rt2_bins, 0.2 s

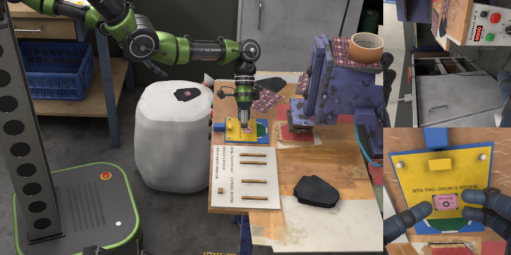R 578 -289 23, 3 -4 -100, 36 93 -3, 32, tips 0 -25 130, 12 24 131, -12 24 131. L 428 51 95, 89 -32 -31, -29 10 -95, 126, tips 0 75 145, 12 -74 147, -12 -74 147. Base. Camera 45 -1465 1110, 22 73 -65, 95 -30 -1

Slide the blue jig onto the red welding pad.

0 105 136 130 128 108 131 189 128 128 128 128 128 128 128 128 128 128 128 128 128 128 128 0 128 128 128 128 128 128 128 128 128 128 128 128
